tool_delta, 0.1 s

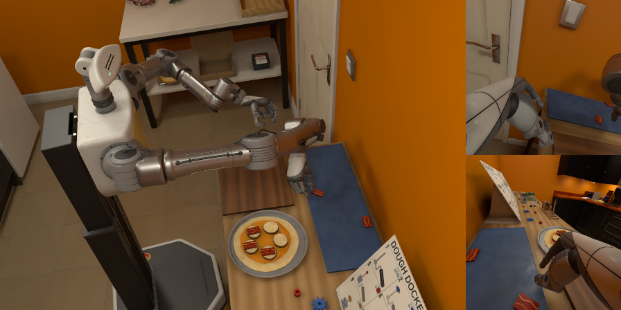R 130 1262 1062, 35 90 -26, -50 -6 -86, 6, tips 16 34 134, 17 65 136, 6 47 80, -11 44 70. L 6 1197 1381, 32 64 -69, -91 0 -43, 17, tips 16 -27 123, 18 -74 124, 7 -47 80, -11 -43 71. Base. Camera 1330, -8 70 71, 99 12 0

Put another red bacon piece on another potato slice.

R498461517497506510499t500500500i500501500m500500501r500500501 L500500500500500500499t500500500i499500500m499500500r500500500 B500500500
